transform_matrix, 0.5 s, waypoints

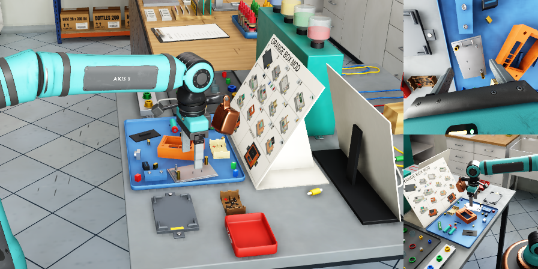R 493 191 57, 0 0 -100, -23 97 0, 83. Camera 354 -1066 756, 11 89 -45, 99 -12 1
matrix: -0.974 -0.227 -0.002 0.493 -0.227 0.974 0.004 0.191 0.001 0.004 -1.000 0.057; gripper: 0.083

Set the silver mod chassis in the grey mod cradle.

matrix: -0.973 -0.229 0.001 0.494 -0.229 0.973 -0.004 0.191 0.000 -0.004 -1.000 0.017
